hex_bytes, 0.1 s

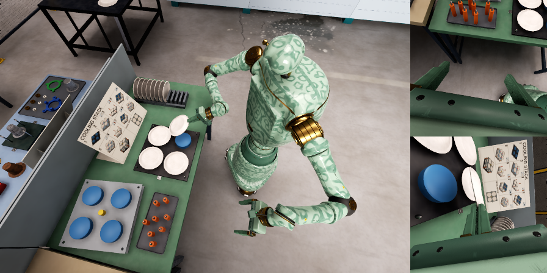R -115 977 654, -90 43 -10, -44 -90 3, 2. L 130 887 100, -64 77 8, 25 11 96, 110. Base. Camera 1127, -2 87 49, 100 2 0

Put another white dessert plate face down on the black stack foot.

8A57397FC7407F37D1FFF800800800800800800000800800800
